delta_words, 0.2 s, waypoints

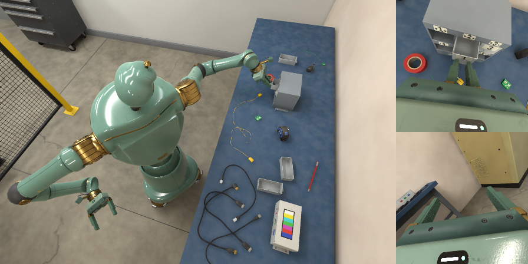R -510 1044 138, 57 7 -82, -78 36 -51, 110. L 365 912 858, 65 73 -21, -31 0 -95, 17. Base. Camera 1832, -5 86 51, 100 6 0

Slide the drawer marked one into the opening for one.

R right 0 L left 40 down 1 away 13 tipaway 0 close 17 B500500500
